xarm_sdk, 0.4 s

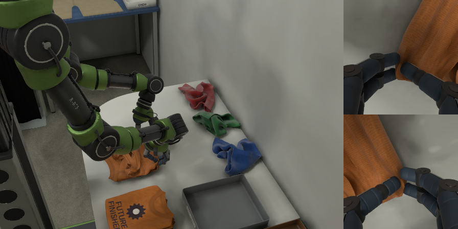R 403 25 52, 8 17 -98, 94 -35 1, 0, tips 0 -8 142, 12 7 145, -12 8 145. L 398 161 54, 8 -18 -98, -92 -40 -1, 0, tips 0 8 142, 12 -9 145, -12 -10 145. Base. Camera 147 -946 1152, 23 72 -65, 95 -30 0
right.set_servo_cartesian([403.0, 25.4, 52.2, 179.4, -10.8, 69.4])
right.set_gripper_position(0)
right.move_thumb(0.0, -8.3, 142.2)
right.move_index(11.5, 7.4, 144.8)
right.move_middle(-11.5, 8.3, 144.8)
left.set_servo_cartesian([397.6, 161.3, 53.9, -179.7, -11.3, -66.8])
left.set_gripper_position(1)
left.move_thumb(0.0, 7.8, 142.0)
left.move_index(11.5, -9.2, 145.3)
left.move_middle(-11.5, -9.6, 145.1)
base.move(0.0, 0.0, 0.0)

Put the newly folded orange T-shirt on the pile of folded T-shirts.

right.set_servo_cartesian([397.3, 24.6, 71.3, 176.4, -12.3, 68.5])
right.move_thumb(0.0, 15.2, 127.5)
right.move_index(11.5, -12.1, 134.1)
right.move_middle(-11.5, -12.1, 134.0)
left.set_servo_cartesian([393.1, 162.4, 73.2, -176.7, -12.8, -66.2])
left.set_gripper_position(0)
left.move_thumb(0.0, -14.6, 128.3)
left.move_index(11.5, 11.7, 134.2)
left.move_middle(-11.5, 11.2, 134.3)
base.move(0.1, -0.1, 0.0)
